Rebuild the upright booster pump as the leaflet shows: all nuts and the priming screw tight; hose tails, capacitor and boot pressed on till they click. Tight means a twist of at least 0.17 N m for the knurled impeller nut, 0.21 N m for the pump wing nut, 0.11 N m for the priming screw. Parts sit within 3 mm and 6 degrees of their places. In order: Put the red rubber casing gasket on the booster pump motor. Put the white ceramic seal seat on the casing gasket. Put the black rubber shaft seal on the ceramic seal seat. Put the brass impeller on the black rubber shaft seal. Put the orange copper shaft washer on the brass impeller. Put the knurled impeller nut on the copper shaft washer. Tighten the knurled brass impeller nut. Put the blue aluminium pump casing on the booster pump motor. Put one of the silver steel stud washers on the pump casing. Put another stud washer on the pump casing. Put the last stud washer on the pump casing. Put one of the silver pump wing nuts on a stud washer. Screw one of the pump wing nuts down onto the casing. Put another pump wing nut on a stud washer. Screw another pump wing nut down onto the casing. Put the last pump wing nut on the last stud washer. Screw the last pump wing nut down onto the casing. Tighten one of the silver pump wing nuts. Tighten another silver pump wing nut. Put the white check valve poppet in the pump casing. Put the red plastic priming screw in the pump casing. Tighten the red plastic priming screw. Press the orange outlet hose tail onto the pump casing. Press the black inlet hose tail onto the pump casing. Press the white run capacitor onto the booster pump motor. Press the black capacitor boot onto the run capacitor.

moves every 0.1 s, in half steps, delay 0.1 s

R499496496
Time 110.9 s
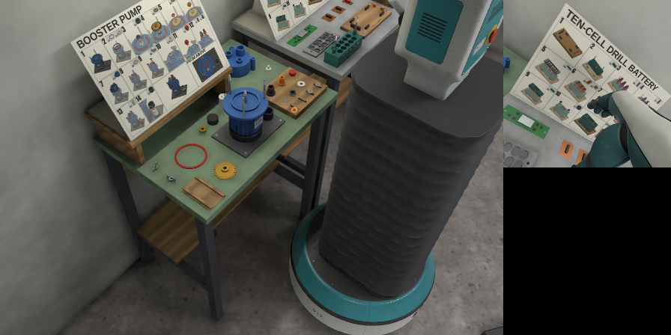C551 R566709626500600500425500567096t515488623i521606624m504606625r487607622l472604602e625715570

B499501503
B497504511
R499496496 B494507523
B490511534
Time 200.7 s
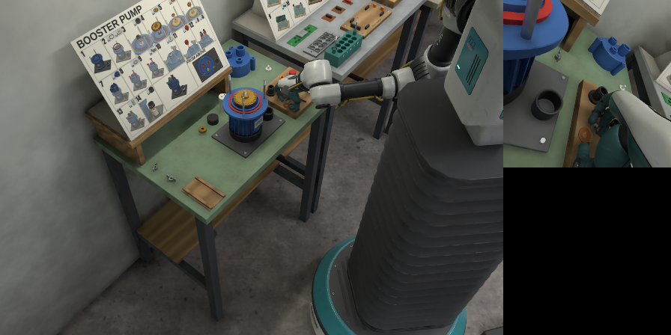C551 R527776540500600500441500581018t517524606i517570608m506544574r491540566l479539559e623724515

hold
R501502497
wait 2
Rt500505500i500495500
hold
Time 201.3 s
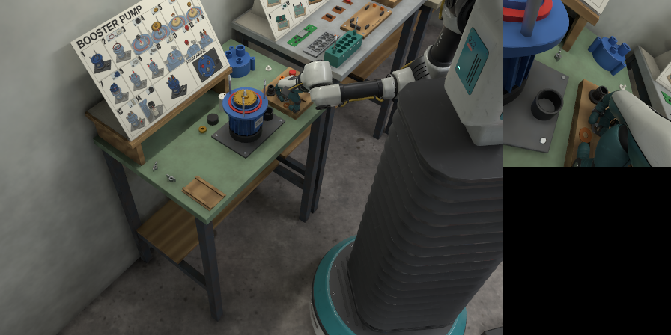C551 R527776540499600500441499581017t517524606i517570607m506544574r491540566l479539559e623724515

hold
Ri501495500
Rt500501500
Rt500498500i500499500
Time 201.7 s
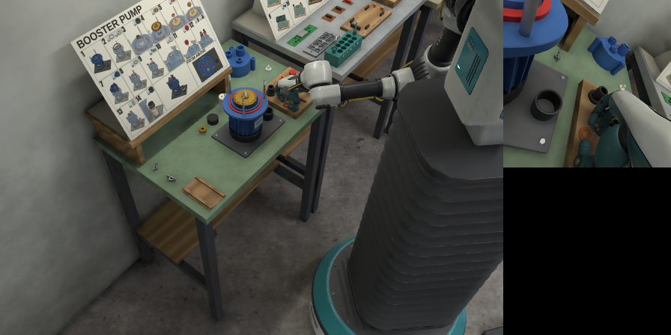C551 R527776540499600500441499581011t517529606i517567608m506544574r491540566l479539559e623724515

R502500495t500500499i500496499m500500499r500500499l500500499
Rt501502498i501495498m501500497r500500497l500500497
Rt500503499l501500497
Rt500503499i500497499m500500497r500500497
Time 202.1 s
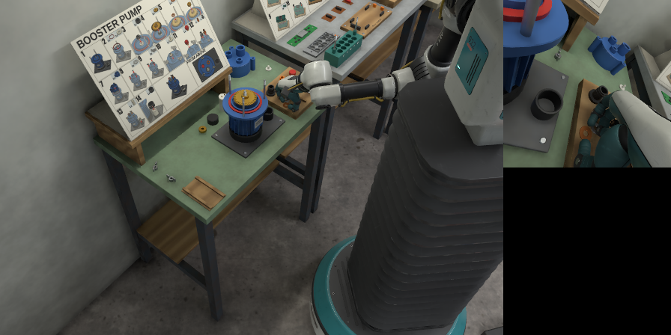C551 R527777540500600500441500581010t517529606i518564607m506544573r491540565l479539558e623724515

Rt500502500i500498500m500500497r500500497l501501498
Rm500500497l500500498
Rt500502500i500497500m500500497r499500497l500500498
Rt500503499i500496499m500500497r499500497l500501498
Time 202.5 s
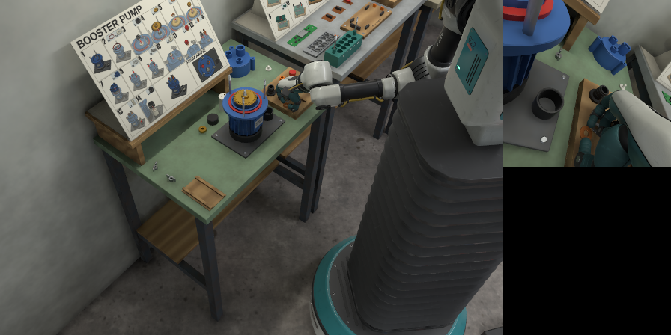C551 R527777540500600500441500581007t518531606i518563607m507544569r491540562l479539555e623724515

Rm500500497r500501498
Rr500501498l500501499
Rt500502499i500497499m500501500r500502499
Rm500500501r500501500l500500501
R499490498m500500502r500500501
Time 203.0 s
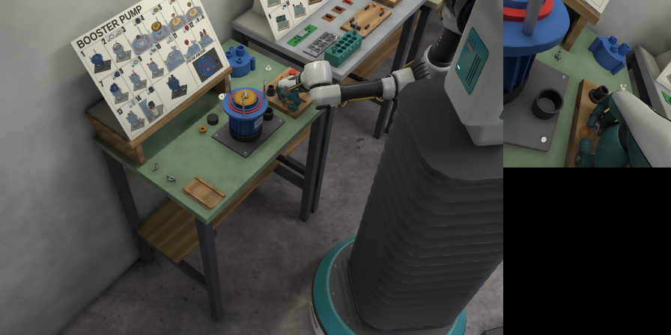C551 R527776540500600500441500581007t518531606i518562607m507544566r490541558l479541553e623724515

R499476498i500498499r500500502
R492452493500498500500t500501499m500500502l500500501
R486430487500496500500l500500501
R476410481500492500500r500500501
